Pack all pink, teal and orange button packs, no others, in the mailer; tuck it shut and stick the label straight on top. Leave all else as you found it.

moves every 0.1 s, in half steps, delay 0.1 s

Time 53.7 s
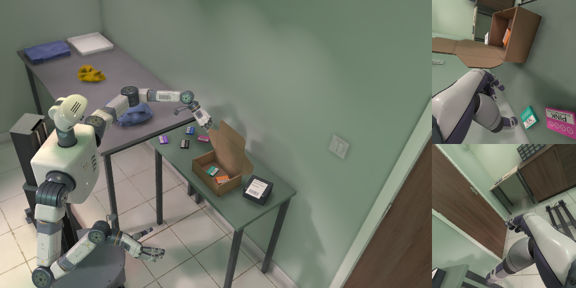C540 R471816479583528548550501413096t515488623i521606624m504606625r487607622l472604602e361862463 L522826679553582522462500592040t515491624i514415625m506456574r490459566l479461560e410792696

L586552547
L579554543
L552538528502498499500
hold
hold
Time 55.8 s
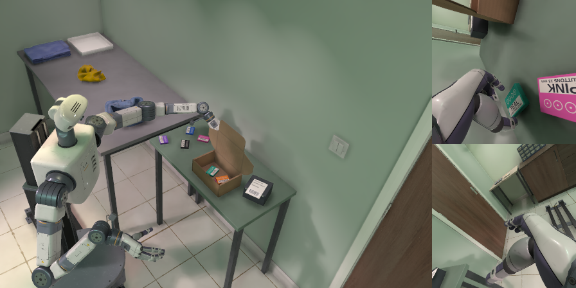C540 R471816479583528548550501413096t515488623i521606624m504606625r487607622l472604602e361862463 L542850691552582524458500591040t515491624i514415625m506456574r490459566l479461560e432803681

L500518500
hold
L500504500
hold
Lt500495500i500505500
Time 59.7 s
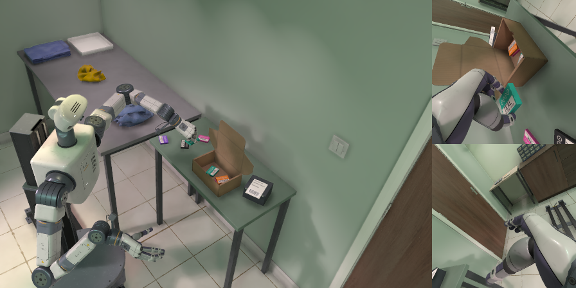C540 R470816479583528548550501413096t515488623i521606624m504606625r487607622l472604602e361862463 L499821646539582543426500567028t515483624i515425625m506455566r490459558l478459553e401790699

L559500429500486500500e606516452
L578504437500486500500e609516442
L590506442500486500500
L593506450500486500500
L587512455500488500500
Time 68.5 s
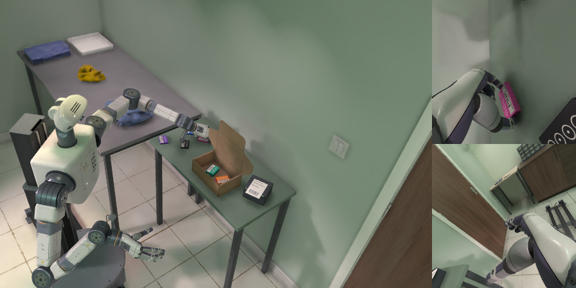C540 R470816478583528548550502413096t515488623i521606624m504606625r487607622l472604602e361862463 L515853692513582556403500523041t514491624i515413625m506456566r490458559l478459553e408795696

L495426494497500499500
L488412484496500500500
L472418465494498501500
L456438446495498503500
L444452432
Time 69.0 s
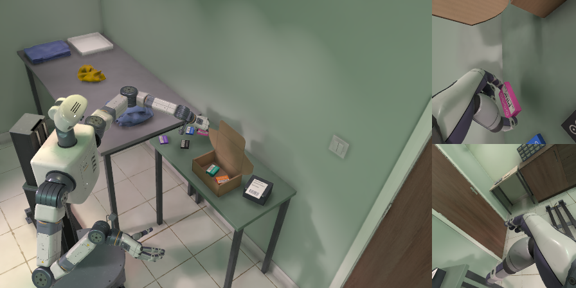C540 R471816479583528548550501413096t515488623i521606624m504606625r487607622l472604602e361862463 L512836689513583554402501522041t515491624i515413625m506456566r490458559l478459553e405792698

L439458425496500502500
L440462418494498501500
L444466418494498501500
L465472419495498503500
L488478421495498503500
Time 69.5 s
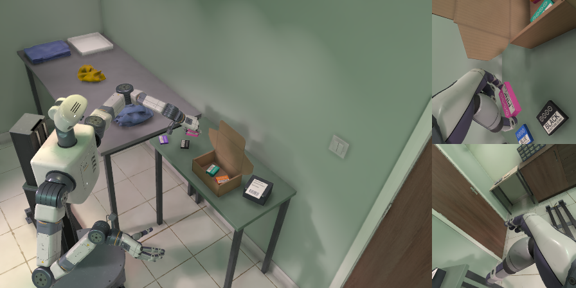C540 R470816479583528548550501413096t515488623i521606624m504606625r487607622l472604602e361862463 L497825669512586550402501521041t515491624i515413625m506456566r490458559l478459553e401790699

L515484421495498503500e567506478
L536490420495500503500e581504469
L560496422495500503500
L574500424494498501500t499493500m500499499
L581502424496498500500
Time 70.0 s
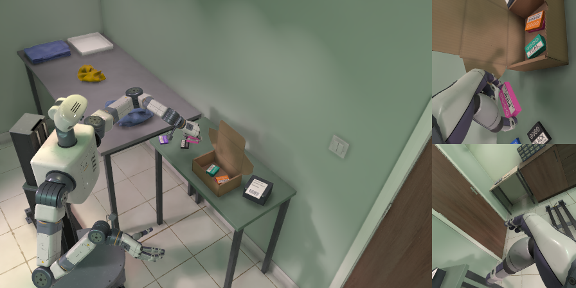C540 R470816479583528548550501413096t515488623i521606624m504606625r487607622l472604602e361862463 L501821649510588546402500521041t515491624i515413625m506456566r490458559l478459553e418791692

L583502424496498500500
L583502424496500500500
L578506428496500500500
L566520439
L549538456497500499500
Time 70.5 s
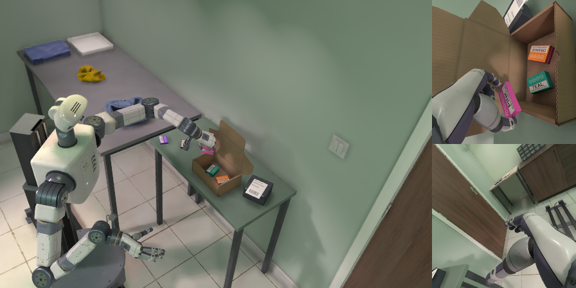C540 R471816479583528548550502413096t515488623i521606624m504606625r487607622l472604602e361862463 L522822629508590543402500519041t514491624i515413625m506455565r490458559l478459553e441794675

L528560475
L513578489e503526492
L504582498e496526500
L501576502e496526500
L498556501
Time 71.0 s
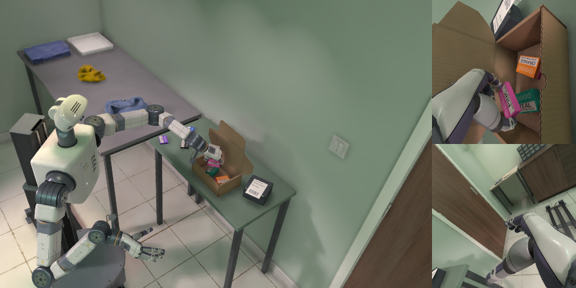C540 R471816479583528548550501413096t515488623i521606624m504606625r487607622l472604602e361862463 L529838622508590542402500519041t514491624i515413625m506455565r490458559l478459553e445800668

L498536501
L500516500
hold
L500502500
hold
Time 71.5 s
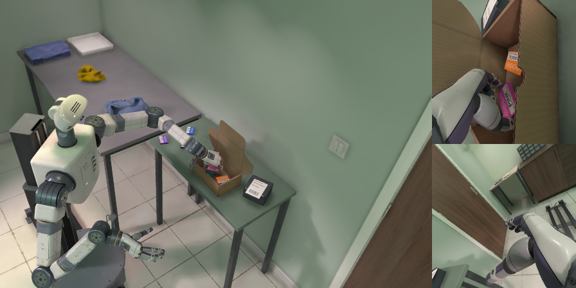C540 R470816479583528548550501413096t515488623i521606624m504606625r487607622l472604602e361862463 L529846622508591542402500519041t513491624i515413625m506455565r490458559l478459553e445803668

hold
Lt501496500i501503500
Lt501500500i501500500
Lt500502500i500498500
Lt500504500i500496500
Lt500506500i499495500m500501502r500500502l500500502
Lt501505500i500497500m500501505r500500503l501502503
Lm500501507r500500504l501502503
Li500501500m500500506l501502503
L500486500t501502500i500499500r500500502l500500502
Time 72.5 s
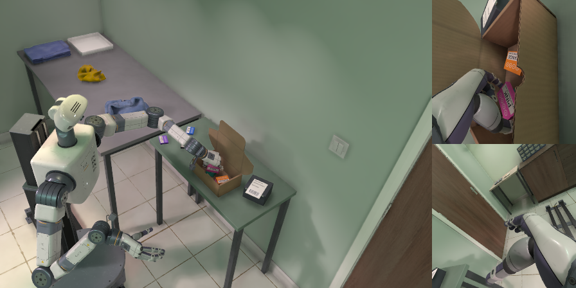C540 R471816479583528548550501413096t515488623i521606624m504606625r487607622l472604602e361862463 L529847622508591542402500519050t514497624i515408625m506457571r490459562l479461556e445803668

L500464500i500499500m500500502r500500502l500500502
L500434500
L497410499r500500502l500500501
L486410498r500501501l500499501
L466424499
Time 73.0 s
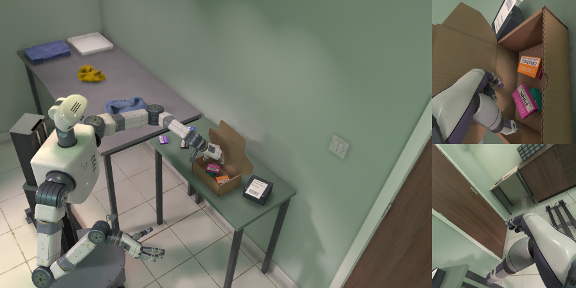C540 R471816479583528548550501413096t515488623i521606624m504606625r487607622l472604602e361862463 L529832622509591542402501519052t515499624i515407625m506457574r490459565l479462559e445799668

L439450499r500501501e480478528
L413476496e469486537
L397494495e464492540
L391502496
L391504496
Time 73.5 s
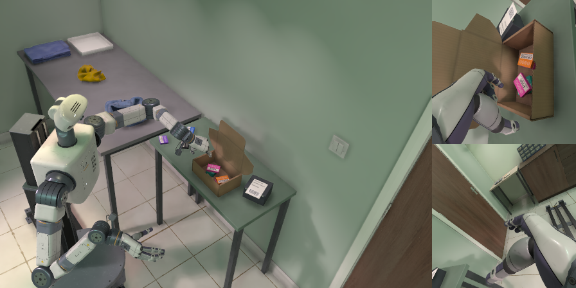C540 R470816479583528548550501413096t515488623i521606624m504606625r487607622l472604602e361862463 L509823622509590542402501519052t515499624i515407625m506457574r490460566l479461559e440794675

L388502495
L411502497
L457502499
hold
L502502499
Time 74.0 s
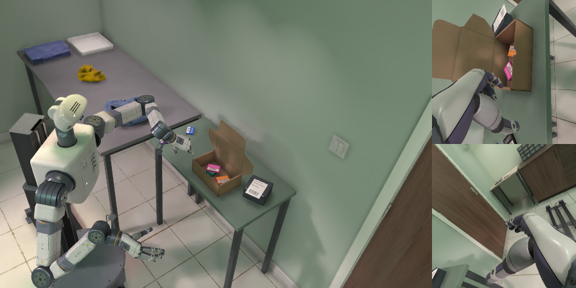C540 R470816479583528548550501413096t515488623i521606624m504606625r487607622l472604602e361862463 L489823621509590542402501519052t515499624i515407625m506457574r490460566l479461559e432795682

hold
hold
hold
B502498503
B508493511
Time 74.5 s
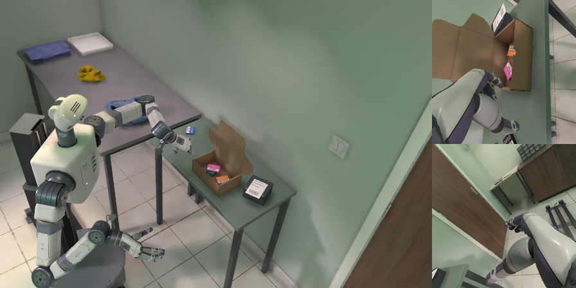C540 R471816479583528548550501413096t515488623i521606624m504606625r487607622l472604602e361862463 L489823621508591542402500519052t515499624i515407625m506457574r490460566l479461559e432795682

B516485524
B524476536
B531468547
B536461555
B538455562
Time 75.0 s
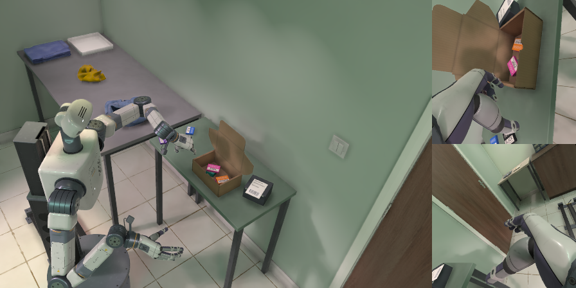C540 R491816481576528558560501420096t515488623i521606624m504606625r487607622l472604602e380862454 L491823625503591542400500507052t515499624i515407625m506457574r490460566l479461559e428795679

B538450566
B538447568
B535446567
B529447564
B523451558
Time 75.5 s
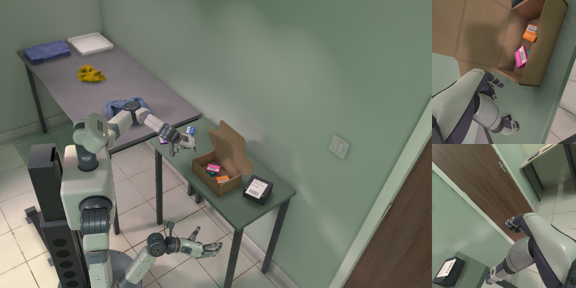C540 R527816488559528575578502438096t515488623i521606624m504606625r487607622l472604602e426862435 L492824627492591542402500482052t515499624i515407625m506457574r490460566l479461559e417795665

B519457551
B514465541
B508474530
B504485517
hold
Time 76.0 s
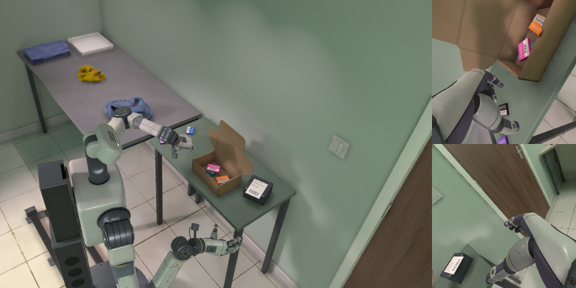C540 R544816494547528584587502451096t515488623i521606624m504606625r487607622l472604602e456862425 L487824625486590540406500466052t515499624i515407625m506457574r490460566l479461559e407795650

hold
B500500500
Lt508495501i501495499m500500503
Lt536476498i503485496m499497521r500503508l500501503
Lt554449484i507465485m497462549r497485541l499498522
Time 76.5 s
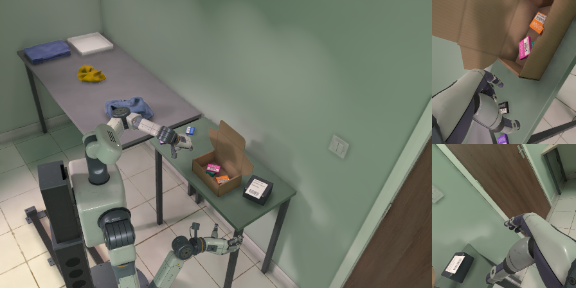C540 R544816494546528584587502451096t515488623i521606624m504606625r487607622l472604602e458862424 L487823626486591540406500466051t521496625i515404625m506457576r490460566l479461559e406795649

Lt546429465i509457475m498409536r494437552l490471543
Lt509423454i508471481m499401506r493403525l483432532
Lt485444463i505488489m501435482r496418493l482422501
Lt479472482i502496495l487448483
Lt489492497i501496495m501490491r499488491l498479485
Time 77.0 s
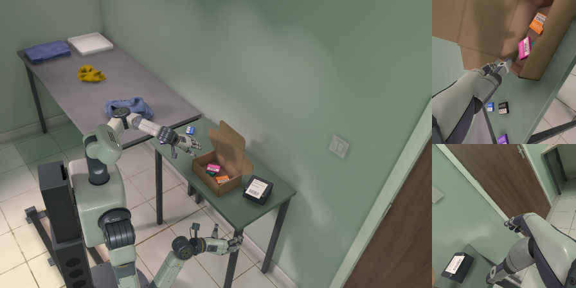C540 R544816494546528584587502451096t515488623i521606624m504606625r487607622l472604602e458862424 L487823625486591540406500466028t564401576i526360601m504354609r483367608l461389595e406795649

Lt495498500m500494494r499493494
Rt509505502i500504498m500501500 Lr499494495l501498498
Rt540530500i501512494m500511498r500505499l500501499 Lm500500499r500496495
Rt558560485i504528483m500526493r498515494l497504497 Lm500501500r500498498
Rt546583464i505535474m500534486r497523488l493512491 Lm500497496
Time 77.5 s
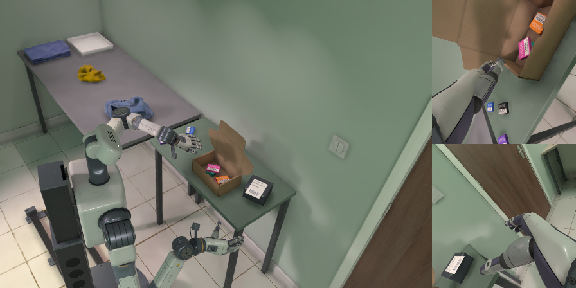C540 R544816494546528584587502451093t543504625i522611622m504614624r487610621l472604603e458862424 L487823625486591540406500466028t555396574i527357597m504350606r482356598l460377585e406795649

Rt505585453i505528476m501528485r496526484l489517485
Rt482558465i502513487m501516488r497517489l491515485
Rt479529482i501505494m500510491r498514488
Rt489509495i500503496m500507493r499506493 Lr500500499
Rt495503499
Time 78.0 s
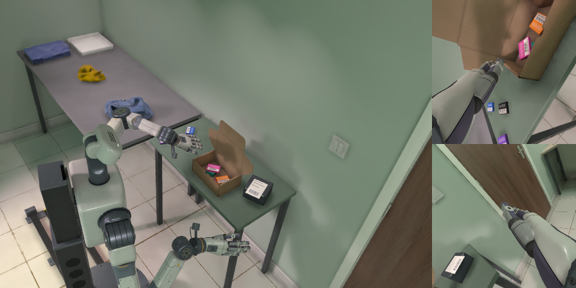C540 R544816494546528584587502451028t559602575i526640601m504650605r483642601l461620589e459862424 L487823625486591540406500466028t555396574i527357597m504350606r482355598l460377585e406795649

R498496510504490500500r500502497 L509480509496496493500m500501500r500500499
R498490523510474497500t498500501r500502498 L522454522489490483500m500497496
R498488532513466498500t499500500i501503496 L530436530486486476500
R495488536514462497500 L533432531483486475500r500500501
R495488536514462497500 L534436528483488475500
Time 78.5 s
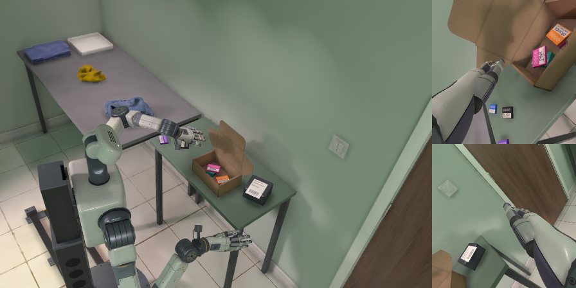C540 R543814500530522593595503468028t555603575i526640601m504653602r482645597l461620589e460859420 L492814630494595532409509459027t555396574i527357597m504350607r482355597l460377585e405793649

R495488536514464497500 L536440527485488474500
R496488538516464497500 L537440526484486472500
R495488540517464498500 L537440524483486475500
R497488539517464498500 L536444523483488475500
R495490540514464497500 L537446520483488475500e511488499
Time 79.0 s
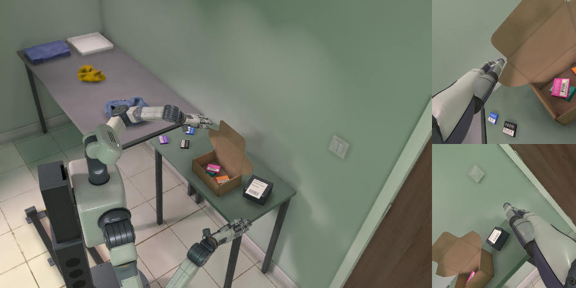C540 R541810510498508600600503501028t555603575i527641601m504653602r482645597l461620589e466851412 L502798636513598518419521446028t555396574i527357597m504350606r482355598l460377585e407791649

R495490540514464497500 L537448520483488475500
R496490542515464499500 L537448517482488473500
R497490544516464501500 L537454515480490474500
R493492550516464501500 L537456515480490474500
R493492553516464501500 L538458515481490476500
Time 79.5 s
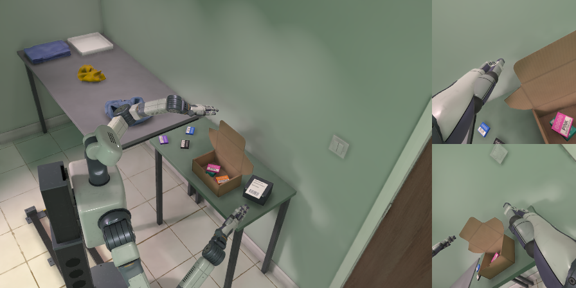C540 R539807521467494594594499534028t555603575i527641601m504653602r482645597l461620589e478848414 L512785640534594504430528434028t555396574i527357597m504350606r482355598l460377585e411789648

R493492553516464501500 L539458512481490476500
R492492555514462502500 L539460507480490474500
R491492558513462505500 L538462506479490475500
R489492563513464505500 L538466506479492475500
R488496566512464507500 L538468506480492477500
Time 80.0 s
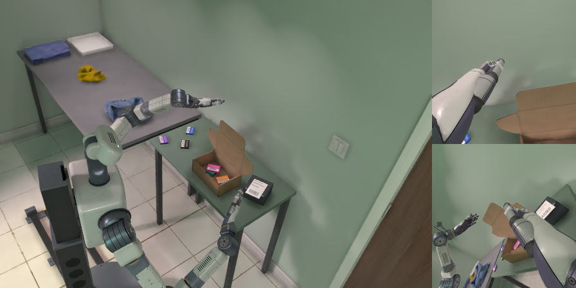C540 R535804535438481576578495562028t555603575i527641601m504653602r482645597l461620588e488854436 L523774642554584491443529423028t555396574i527357597m504350606r482355598l460377585e417789647

R487496573509464509500 L538470501479492475500
R486498580506464513500l499502497 L539472498479492475500
R481500592501466515500 L538476497479494475500
R477502603495470518500 L538478495477494476500
R474506611488480517500 L537478493477494476500e524508490
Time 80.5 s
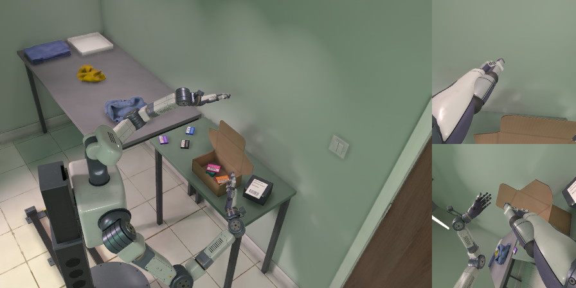C540 R531803555420470551555498584028t555603575i527641601m504653602r482645597l460620589e496853459 L534766641571567480454524415028t555396574i527357597m504350606r482355598l460377585e423791645

R472510612481490516500 L538480490478496478500e524506490
R472514605475504512500 L539484488478498478500e522514489
R473518600472516507500 L539488483477498476500e525518488
R474518593471526501500 L539490481475498477500
R477520580474532497500 L537494480476498478500
